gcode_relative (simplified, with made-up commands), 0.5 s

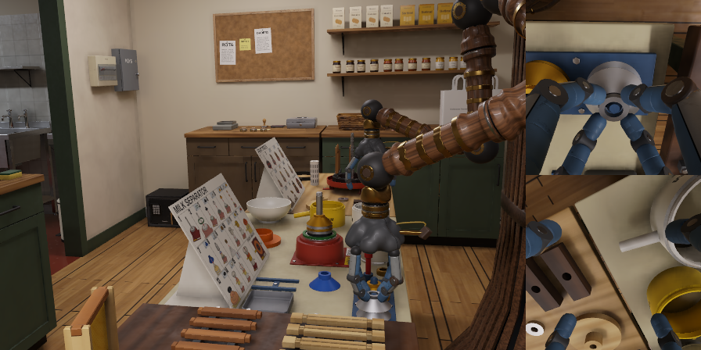R 400 -349 920, -1 0 -100, 93 36 -1, 148, tips 0 -84 179, 84 0 179, 0 84 179, -83 0 179. L 384 492 847, 0 0 -100, -72 69 0, 30, tips 0 25 178, 25 0 178, 0 -25 179, -26 0 179. Base. Camera 382 1612 1337, 22 -96 -19, -98 -22 -3

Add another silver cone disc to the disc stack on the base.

T1 G91 G1 X0.0 Y0.0 Z0.0 A0.0 B0.0 C0.0 S148.9
T2 G91 G1 X11.2 Y-27.7 Z80.3 A0.0 B0.0 C0.0 S15.4
